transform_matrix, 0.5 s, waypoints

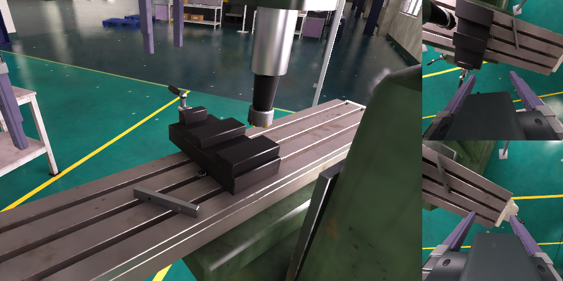R 348 23 1317, 0 0 -100, 0 -100 0, 80. L 330 380 1391, 0 0 -100, 0 -100 0, 80. Camera 705 -55 1502, -43 74 -51, 85 53 5
right matrix: 1.000 0.000 0.000 0.348 0.000 -1.000 0.000 0.023 0.000 0.000 -1.000 1.317; gripper: 0.080
left matrix: 1.000 0.001 0.000 0.330 0.001 -1.000 0.000 0.380 0.000 0.000 -1.000 1.391; gripper: 0.080

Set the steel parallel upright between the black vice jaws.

left matrix: 0.999 0.018 0.051 0.338 0.018 -1.000 0.001 0.369 0.051 0.000 -0.999 1.373; gripper: 0.044
